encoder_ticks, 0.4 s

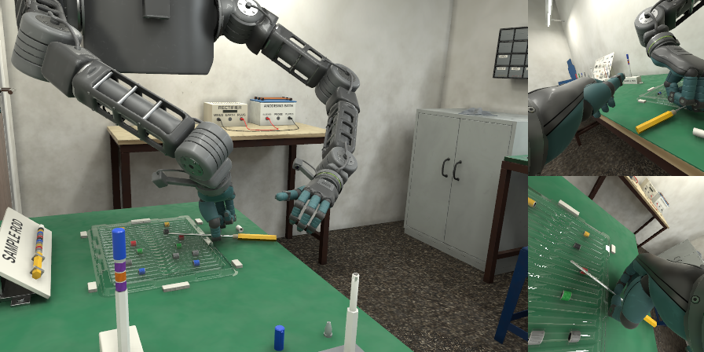R joints 72 4 -109 51 -52 73 53, 483 37 3, 6 16 -99, -93 37 0, 0, tips 17 37 106, 19 53 108, 7 43 74, -10 40 66. L joints 34 53 -69 88 0 13 79, 546 163 25, 20 -60 -77, -79 37 -49, 0, tips 65 -96 80, 23 -75 102, 5 -78 108, -13 -73 103. Torso joints 388. Base. Camera 1255 -224 328, -88 40 -23, 41 91 3
2873,2092,811,2625,1459,2875,2656,0,17,37,106,19,53,108,7,43,74,-10,40,66,2436,2656,1259,3051,2043,2200,2944,0,65,-96,80,23,-75,102,5,-78,108,-13,-73,103,388,0,0,2048

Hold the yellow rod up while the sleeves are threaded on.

2873,2092,811,2625,1459,2875,2655,0,18,43,103,20,47,105,7,43,69,-10,41,61,2436,2656,1259,3051,2043,2200,2944,0,65,-96,80,23,-75,102,5,-78,108,-13,-73,103,388,0,0,2048
